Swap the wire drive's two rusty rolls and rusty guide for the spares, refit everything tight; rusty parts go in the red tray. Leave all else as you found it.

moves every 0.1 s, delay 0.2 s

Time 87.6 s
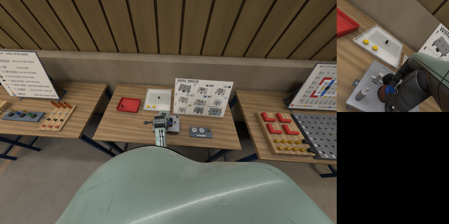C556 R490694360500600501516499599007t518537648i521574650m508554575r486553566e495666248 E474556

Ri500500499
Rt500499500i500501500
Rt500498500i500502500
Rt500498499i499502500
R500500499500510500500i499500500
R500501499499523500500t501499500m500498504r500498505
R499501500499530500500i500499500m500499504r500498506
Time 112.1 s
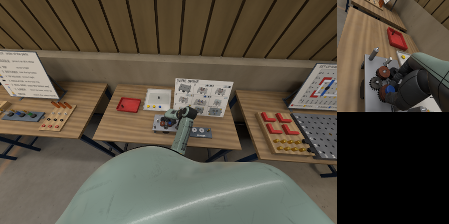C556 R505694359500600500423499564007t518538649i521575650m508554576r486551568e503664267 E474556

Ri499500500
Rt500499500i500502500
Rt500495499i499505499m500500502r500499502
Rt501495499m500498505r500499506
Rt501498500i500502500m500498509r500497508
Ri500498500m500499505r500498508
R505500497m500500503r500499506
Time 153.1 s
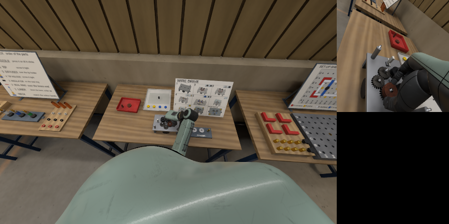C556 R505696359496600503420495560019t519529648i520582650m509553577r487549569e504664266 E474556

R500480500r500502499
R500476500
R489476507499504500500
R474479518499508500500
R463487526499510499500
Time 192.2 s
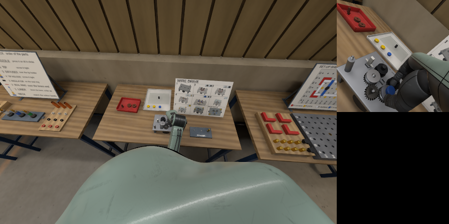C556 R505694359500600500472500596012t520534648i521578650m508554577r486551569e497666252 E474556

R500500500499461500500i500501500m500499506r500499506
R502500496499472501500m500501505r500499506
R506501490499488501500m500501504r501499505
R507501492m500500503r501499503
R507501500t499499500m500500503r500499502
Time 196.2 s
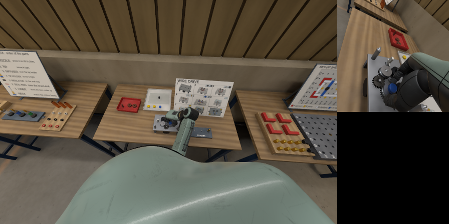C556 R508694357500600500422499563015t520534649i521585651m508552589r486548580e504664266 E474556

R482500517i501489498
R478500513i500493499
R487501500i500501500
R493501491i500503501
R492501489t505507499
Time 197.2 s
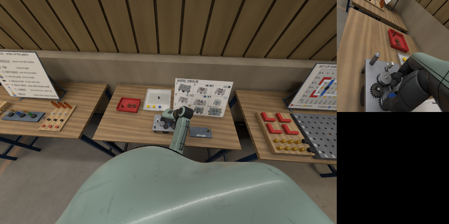C556 R500694359500600500422500563017t520529649i520578650m508552589r486548580e502664266 E474556

R513501501t498498500
R507501509t497495501i500499500
R508500512t497496501i500497500
R512501511i500495499
R514500508i500492499
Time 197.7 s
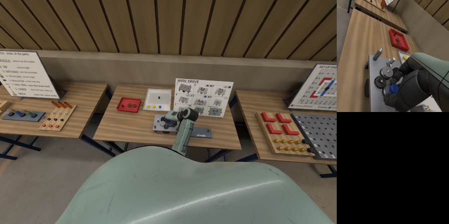C556 R507694357500600500422499563014t520534649i520584651m508552589r486548580e504664266 E474556

R501500511i500490499
R482500517i501489499
R478500512i501493499
R487500500i500501500
R493501492i499504500
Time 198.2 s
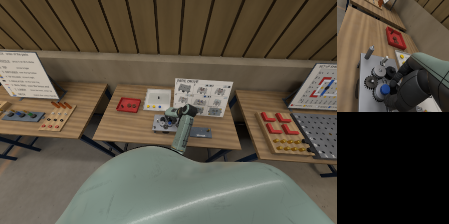C556 R504694364500600500422500563015t518530649i521575650m508552589r486548580e504663271 E474556

R494501491t505507499
R497501492t508508499i500502500
R502502493t509509498i500501500
R505501495t508510498
R505500497t506509498
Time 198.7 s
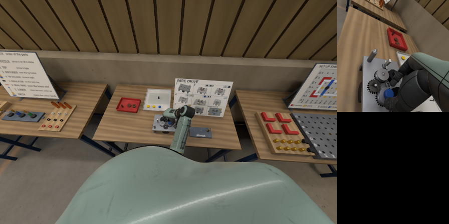C556 R503694360500600501422500563017t517529649i521578650m508552589r486548580e503663268 E474556

hold
R501500499t502505499
Rt500504500
Rt499503500
Rt498502500
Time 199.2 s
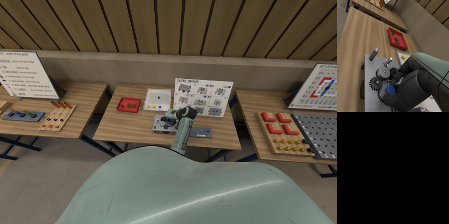C556 R505694359500600500423500563010t523536648i521579650m508552589r486548580e503664267 E474556

R502500496t498501500
R505500490t498501500
R507500493t498498500
R507500501t498497500
R509500505t499497500i501493499
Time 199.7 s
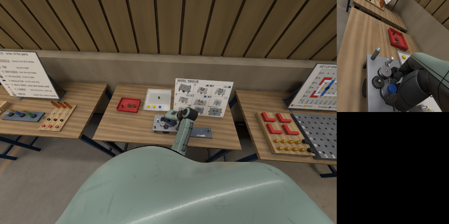C556 R506694357500600501423499563011t521537648i520584651m508552589r486548580e503664265 E474556

R512500507i501491499
R501500512i500489498
R484500518i501488498
R480500512i500493498
R487500499i500501500
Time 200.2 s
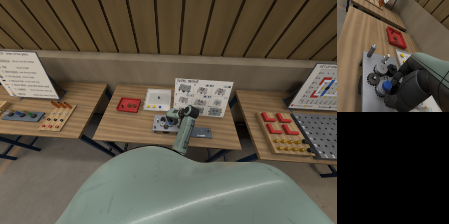C556 R507694361500600500422500563011t519534648i521577650m508552589r486548580e504663269 E474556

R492501491i499504501
R492501489t505506500
R490501490t509507500i500503501
R487501491t510510500
R498501487t510513499i500501500
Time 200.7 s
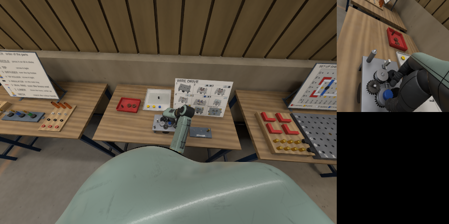C556 R502694361500600501422500563019t513526649i520578650m508552589r486548580e502663268 E474556

R516500482t505513498
R521500487t500504499
R513500501t497497500
R507501509t496496501
R508501512t497496500i499497499
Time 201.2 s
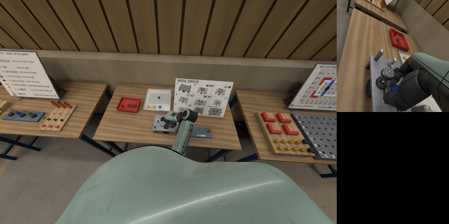C556 R506694355499600501422499563010t523537648i521581651m508552589r486548580e502664264 E474556

R512500510i499495499
R514500508i499493499
R502500511i500490498
R482500517i501489498
R478499513i501493498
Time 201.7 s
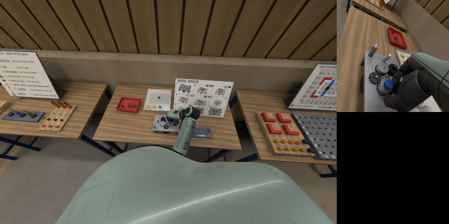C556 R510694359500600500423499563015t520533648i520583651m508552589r486548580e504663268 E474556

R487500500i500501500
R493501491t501505500i499503501
R493501489t504508500i499504501
R491501491t508508500
R490501493t509510499
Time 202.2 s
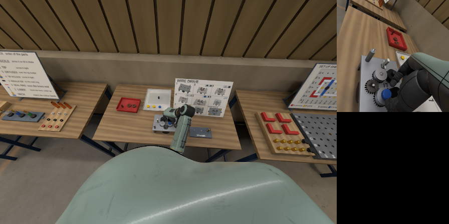C556 R503694362500600500422500563018t513528649i521577650m508552589r486548580e503663269 E474556

R496501493t511512498
R505500492t510515498
R510500496t505513497
R509501502
R506501505t497499500
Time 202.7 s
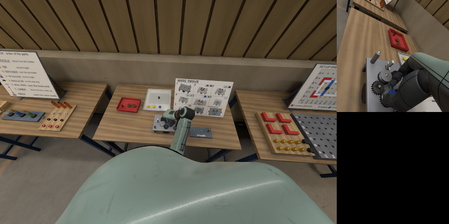C556 R503694358500600501423500563008t525539648i520579650m508552589r486548580e503664266 E474556

R503500504t494496501
Rt492495501
Rt494497501
Rt495498500
Rt498499500
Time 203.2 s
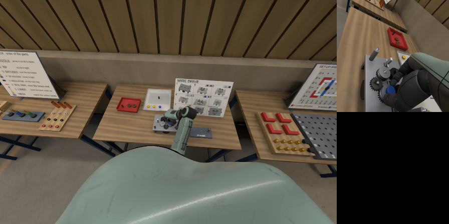C556 R505694359500600500423500563011t520535648i520579650m508552589r486548580e503664267 E474556

R500500500t501501500
Rt502505500i500497500
Ri501496500
Rt501500500
Ri501496500
Rt501512497i501490497m500500499r500500499
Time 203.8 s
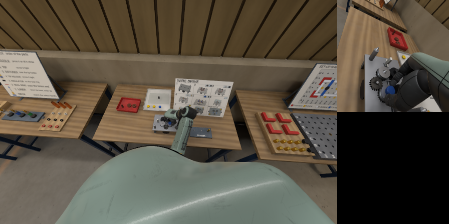C556 R505694359500600500423500563009t519536649i521577650m508552589r486548580e503664267 E474556

Rt503528491i504476491m500500497r500500497
Rt505541483i507464482m500500496r500500496
Rt505541481i507463481m500500496r500500496
R500499500500507500500i507462481m500500496r500500497
R500499500500517500500m500500496r500500497
R500499500500522500500t506540482m500500496r500501497
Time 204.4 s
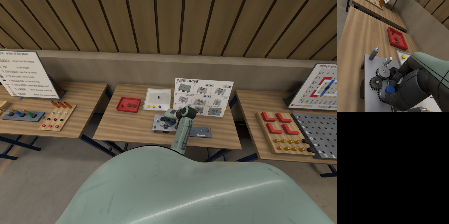C556 R505694359500600500423500563006t519538648i521574649m508552585r486548576e503664267 E474556

R500499500500523500500t508540482m500500496r500501497
R501499501501523499500m500500496r500501497
R501499501501522499500
R501499500500523500500t512540482m500501497r500501497
R501499500500523500500
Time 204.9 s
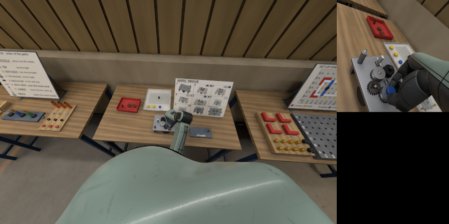C556 R505694359500600500452500588005t514539648i522573649m508553579r486549571e499665258 E474556

R502499500500523499500t515540482i506463482m500501499r500501498
R502499500500523499500
R502499500501516499500
R502499500501507499500t518541482i506464482r500501500
hold
